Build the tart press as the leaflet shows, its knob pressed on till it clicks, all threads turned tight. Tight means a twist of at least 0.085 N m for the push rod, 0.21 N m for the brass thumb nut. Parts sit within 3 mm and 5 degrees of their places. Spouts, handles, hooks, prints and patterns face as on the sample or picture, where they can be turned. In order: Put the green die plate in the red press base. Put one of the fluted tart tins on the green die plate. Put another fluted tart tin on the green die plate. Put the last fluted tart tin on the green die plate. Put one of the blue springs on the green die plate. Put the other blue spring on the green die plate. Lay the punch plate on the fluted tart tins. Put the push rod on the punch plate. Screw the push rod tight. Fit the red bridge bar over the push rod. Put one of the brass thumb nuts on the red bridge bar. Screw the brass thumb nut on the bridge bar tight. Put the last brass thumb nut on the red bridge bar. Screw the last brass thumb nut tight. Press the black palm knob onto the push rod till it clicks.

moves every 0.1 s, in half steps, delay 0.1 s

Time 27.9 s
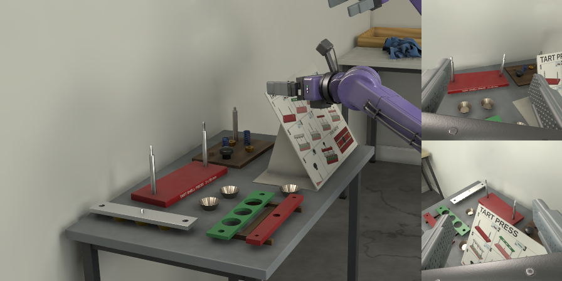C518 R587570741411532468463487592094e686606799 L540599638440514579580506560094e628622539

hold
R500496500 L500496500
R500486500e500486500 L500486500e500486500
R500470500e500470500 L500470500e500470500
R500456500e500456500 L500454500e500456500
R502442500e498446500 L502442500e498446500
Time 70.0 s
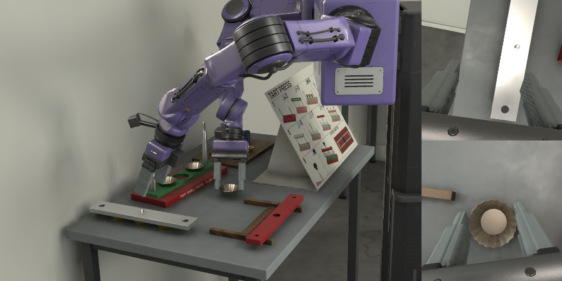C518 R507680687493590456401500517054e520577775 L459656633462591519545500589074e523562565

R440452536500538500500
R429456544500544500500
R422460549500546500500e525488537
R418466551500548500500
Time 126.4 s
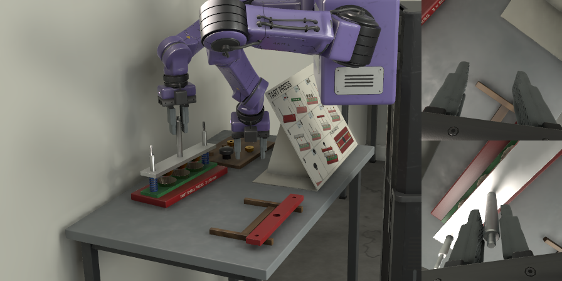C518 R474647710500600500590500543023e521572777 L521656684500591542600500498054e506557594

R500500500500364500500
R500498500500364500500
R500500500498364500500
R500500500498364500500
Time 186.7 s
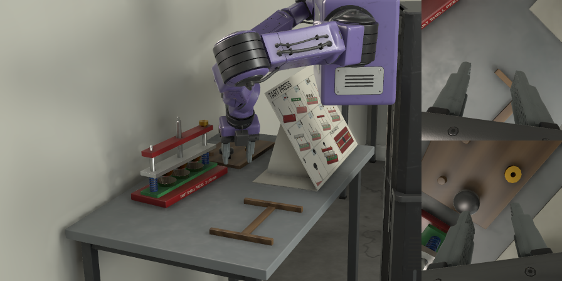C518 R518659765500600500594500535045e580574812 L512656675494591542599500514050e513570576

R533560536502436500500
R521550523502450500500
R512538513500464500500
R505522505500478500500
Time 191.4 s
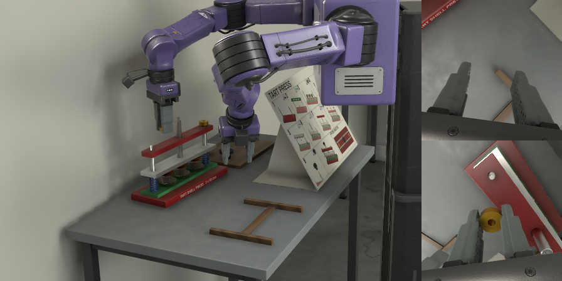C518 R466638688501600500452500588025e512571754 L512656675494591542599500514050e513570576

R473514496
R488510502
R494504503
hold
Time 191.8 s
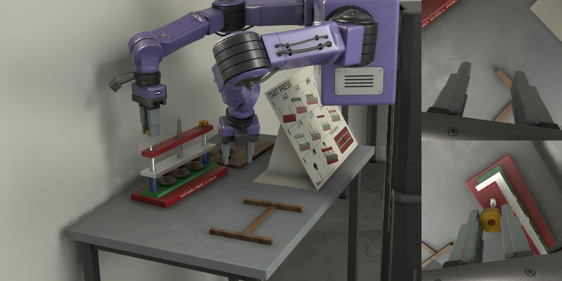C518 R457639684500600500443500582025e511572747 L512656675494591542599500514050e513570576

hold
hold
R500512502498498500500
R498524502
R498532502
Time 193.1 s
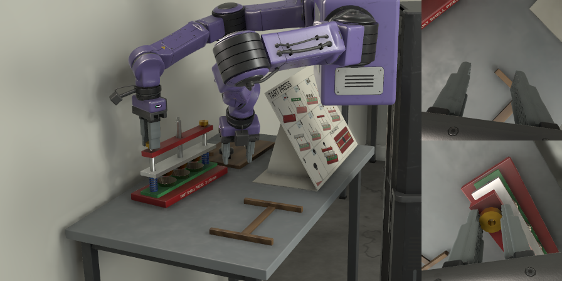C518 R457648685499600500442499582025e511577747 L512656675494591542599500514050e513570576

R498500500500544500500
R498500500500590500500
R498500502500624500500
R498500502500632500500e502524500
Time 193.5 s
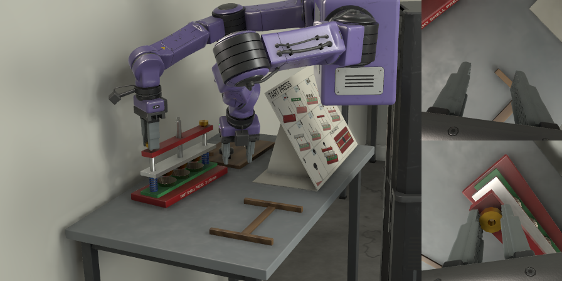C518 R457648685499600500461499592025e511577747 L512656675494591542599500514050e513570576

R498500502500634500500
R498500502500634500500
R500500502500634500500
R500500502500636500500
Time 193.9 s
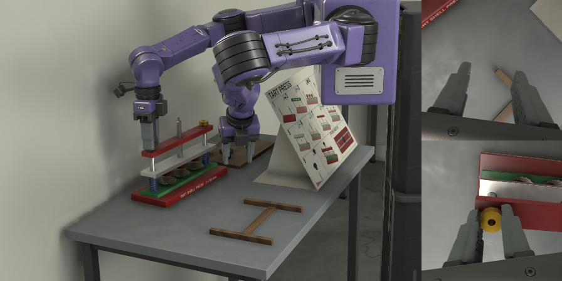C518 R457648685500600501539499592025e512581747 L512656675494591542599500514050e513570576

R500500502500636500500
R500500502500636500500
R501500504500634498500
R501500504500634498500
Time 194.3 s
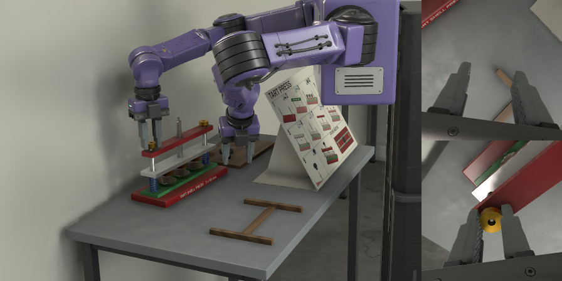C518 R457648684500600501594500535025e513584747 L512656675494591542599500514050e513570576

R501500504500634498500
R501500504500634498500
R501500504500634498500
R501502504500628498500
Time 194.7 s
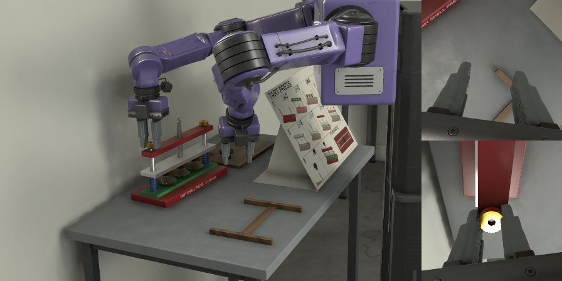C518 R457648684500600500590500457025e513588746 L512656675494591542599500514050e513570576

R503500504500590498500
R502500502500548498500
hold
hold
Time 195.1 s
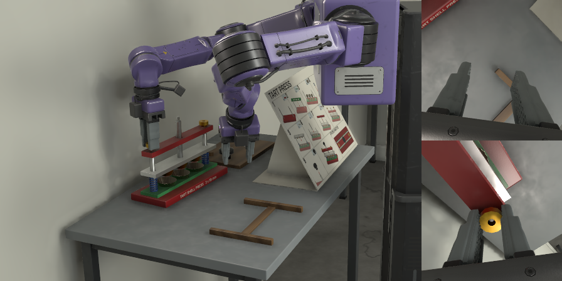C518 R457648684500600499551499414025e514591746 L512656675494591542599500514050e513570576

hold
R503500504500454498510
R503500504500408500500
R500500502500372500500
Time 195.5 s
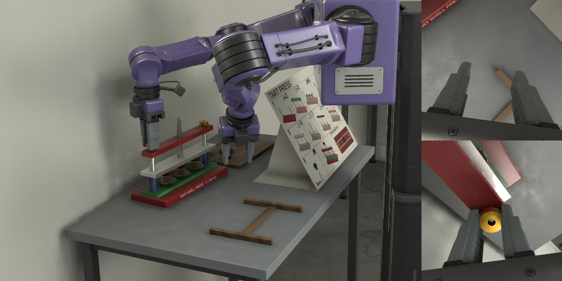C518 R457648685500600500554499416035e514590746 L512656675494591542599500514050e513570576

R500500500500364500500
R500500498500364500500
R500500498500364500500
R500498500500364500500
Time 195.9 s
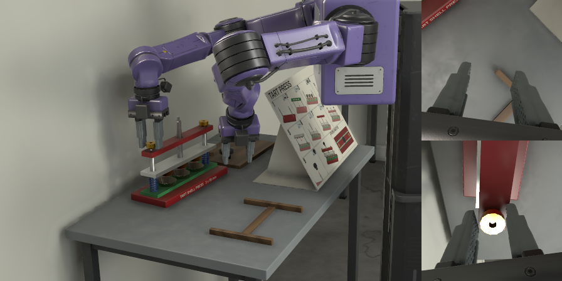C518 R457649685501600500598499478035e513586746 L512656675494591542599500514050e513570576

R502500502500364500500
R500498502500364500500
R500500500500364500500e498488500
R500498500500364500500
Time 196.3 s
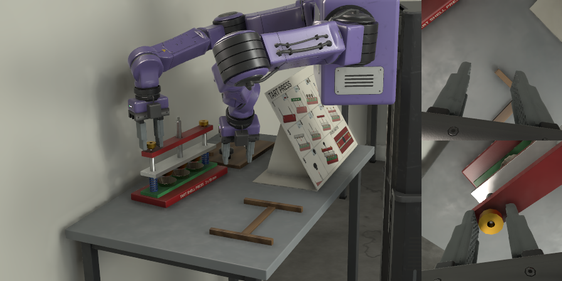C518 R457649685500600501582499557035e512582747 L512656675494591542599500514050e513570576

R500500498500362500500
R500500500500362500500
R500500500500364500500
R500500500498364500500
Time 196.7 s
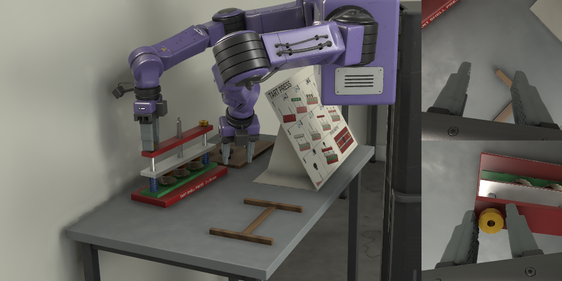C518 R457648685500600501514499599035e512580746 L512656675494591542599500514050e513570576

R500498500498364500500
R500500500498364500500
R500500500500364500500
R500500500500364500500
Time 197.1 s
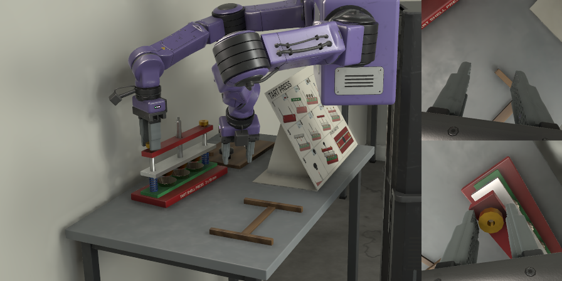C518 R457648685499600500446499584035e511577747 L512656675494591542599500514050e513570576

R500498500500364500500
R500498500500364500500
R500498500500364500500
R500500500500364500500
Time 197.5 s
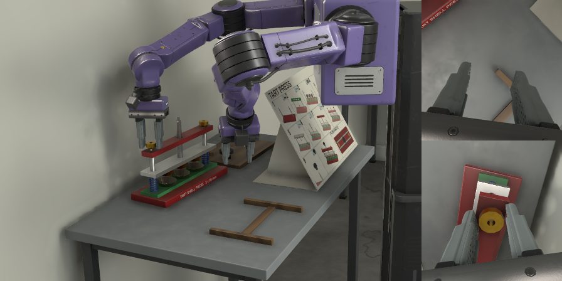C518 R457648685499600500400499507035e511574746 L512656675494591542599500514050e513570576

R502500500500370500465
R500500500498406500500
R500500500500456500500
R500500500500528500500
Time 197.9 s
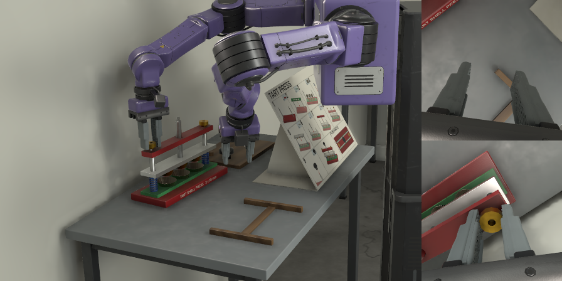C518 R457648685500600499422499437025e511572746 L512656675494591542599500514050e513570576

R500500500500586500500e500512502
R500500500500622500500
R500500500500634500500
R500500500500636500500
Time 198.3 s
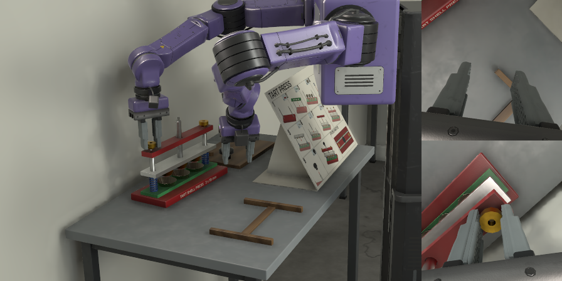C518 R457648685499600500406499467025e511573746 L512655675494591542599500514050e513570576

R500500500500636500500
R500500500500636500500
R500500500500636500500
R500500502500638500500
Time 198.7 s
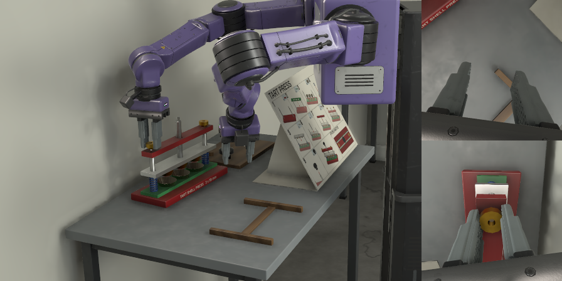C518 R457648685499600500411499546025e511575746 L512656675494591542599500514050e513570576

R500500502500638500500e503522504
R500500502500638500500
R500500502500638500500
R500500502500638500500
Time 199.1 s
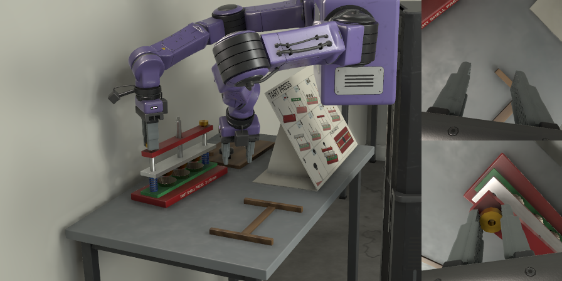C518 R457648685499600501474499597025e512579747 L512656675494591542599500514050e513570576

R500500502500636500500
R500500502500636500500
R500500502500636500500
R500500502500638500500
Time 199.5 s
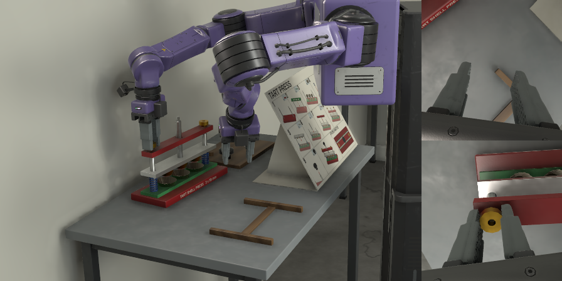C518 R457648685500600501553499585025e512581747 L512656675494591542599500514050e513570576

R500500502500638500500
R500500502500638500500
R500500502500638500500
R500500502500636500500
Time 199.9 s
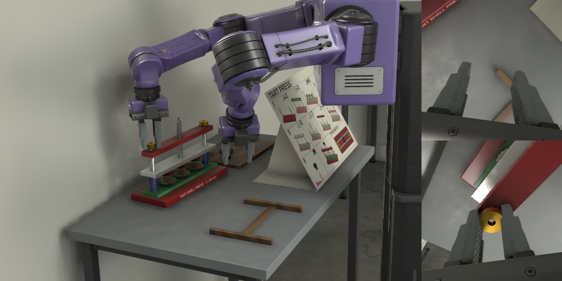C518 R457648684500600501598500518025e513585746 L512656675494591542599500514050e513570576

R500500502500636498500
R500500502500636498500
R500500502500630500500
R500500502500592500500
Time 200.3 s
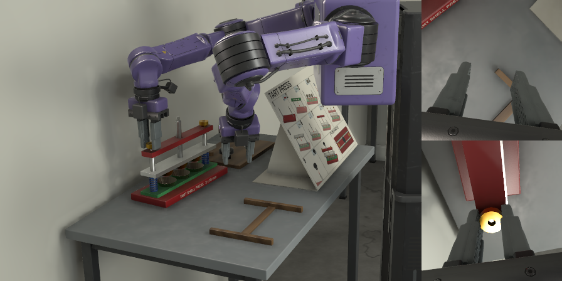C518 R457648684501600500580500440025e513588746 L512656675494591542599500514050e513570576

R502500502500548500500
hold
hold
hold
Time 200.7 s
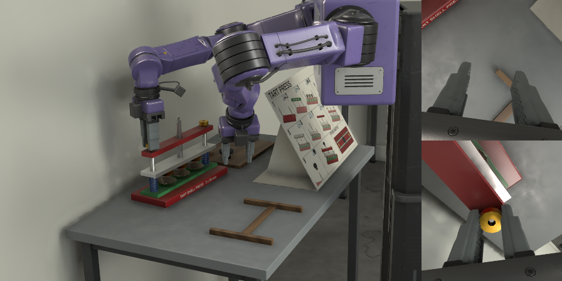C518 R457648685500600500550500413025e514590746 L512656675494591542599500514050e513570576

R502500502500454500510
R502500502500408500500
R500500502500372500500e496484501
R500500500500364500500
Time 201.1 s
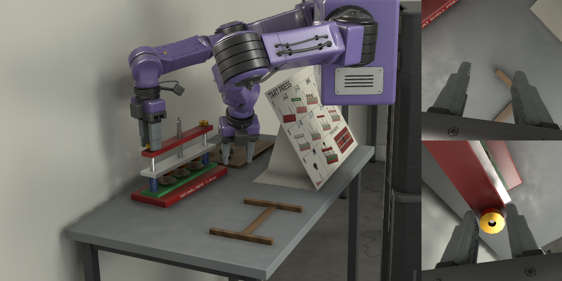C518 R457649685500600500567500426035e514589746 L512656675494591542599500514050e513570576

R500500500500364500500
R500500500500364500500
R500500500500364500500
R500498500500364500500
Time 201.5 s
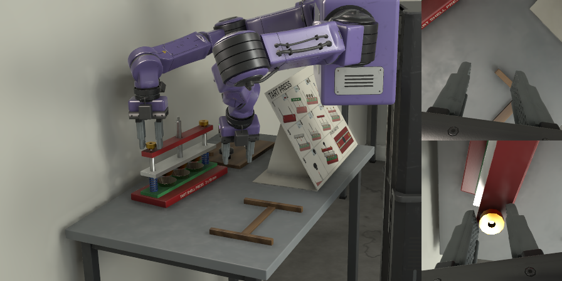C518 R457649685500600500600500499035e513586747 L512656675494591542599500514050e513570576

R500498500500364500500
R500500500500364500500
R500500500500364500500
R500500500500364500500
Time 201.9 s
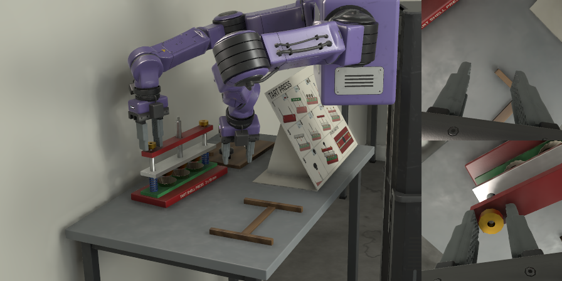C518 R457649685500600501569499572035e512582746 L512656675494591542599500514050e513570576

R500498500500364500500
R500498500498364500500
R500500500498364500500
R500500500500364500500
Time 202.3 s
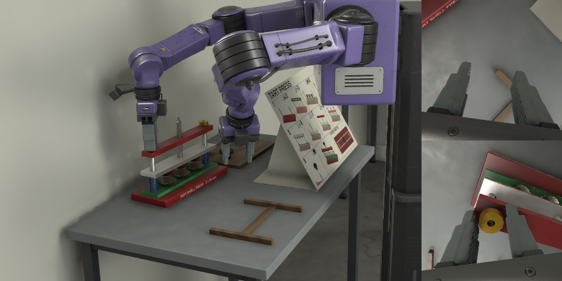C518 R457649685500600501494499600035e512578746 L512656675494591542599500514050e513570576

R500500500500362500500
R500500500500362500500
R500500500500364500500
R502500500500364500500e500494502
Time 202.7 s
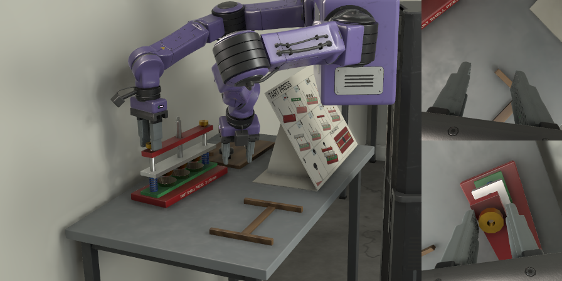C518 R457649685499600500423499563035e511576746 L512656675494591542599500514050e513570576

R500498500500364500500
R500498500498364500500
R500498500498364500500
R502500500500370500465
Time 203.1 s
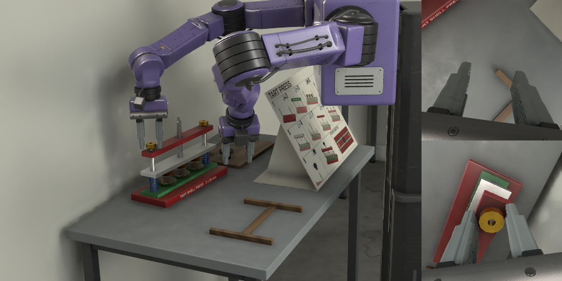C518 R457649685499600500401499487035e511574746 L512656675494591542599500514050e513570576

R502500500500406500500
R500500498500456500500
R502500500500528500500
R502500500500586500500
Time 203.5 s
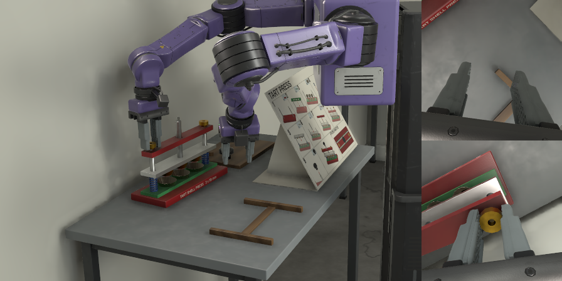C518 R457649685500600499426499433025e511573746 L512656675494591542599500514050e513570576

R500500500500622500500
R500500500500634500500
R500500500500636500500
R500500500500636500500
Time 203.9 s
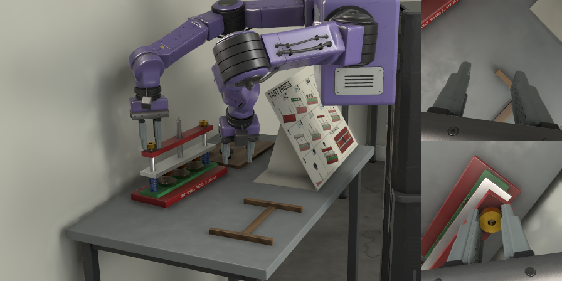C518 R457649685499600500401499486025e511574746 L512656675494591542599500514050e513570576

R500500500500638500500
R500500500500638500500e502522502
R500500500500638500500
R500500500500638500500
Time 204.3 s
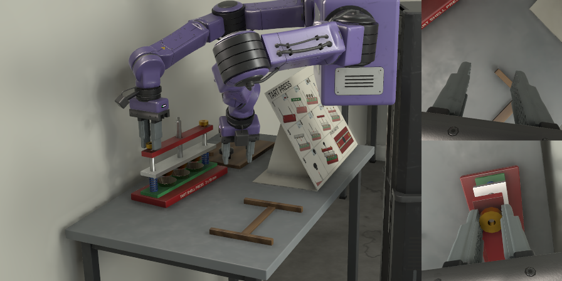C518 R457649685499600500423499564025e511576746 L512656675494591542599500514050e513570576

R500500500500636500500
R498500502500636500500
R498500502500636500500
R498500502500638500500
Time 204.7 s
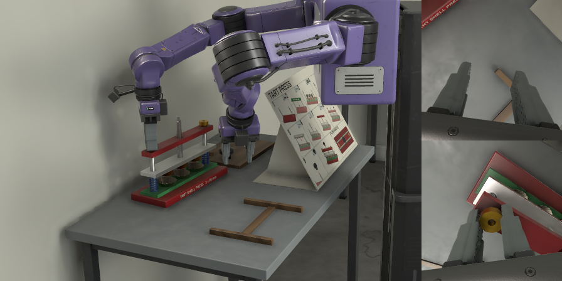C518 R457649685499600501494499600025e512579746 L512656675494591542599500514050e513570576

R498500502500638500500
R500500502500638500500
R500500502500638500500
R500500502500638500500
